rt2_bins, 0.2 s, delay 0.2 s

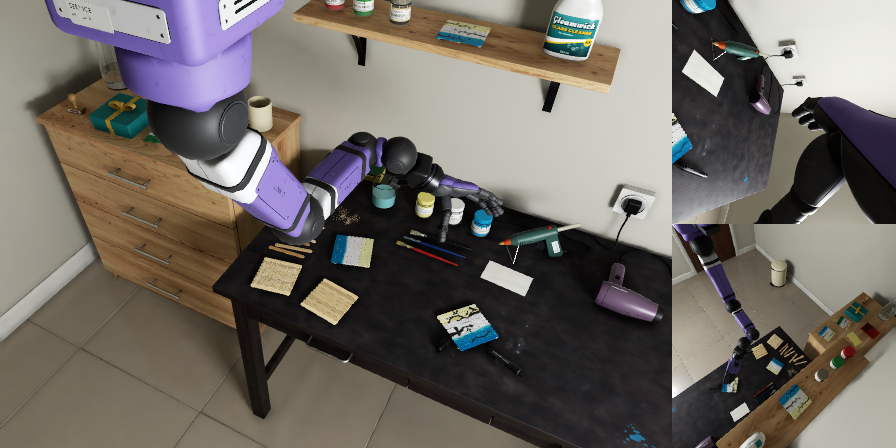R 483 -278 317, -36 -57 -74, 84 -54 2, 93, tips 15 -26 115, 21 119 109, 4 121 113, -13 121 109, -29 115 87. Base. Camera -424 -381 1143, 65 31 -69, 44 -90 1

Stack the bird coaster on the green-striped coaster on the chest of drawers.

0 128 126 128 128 130 128 0 128 128 128 128 128 128 128 128 128 128 128 128 128 128 128 128 128 128
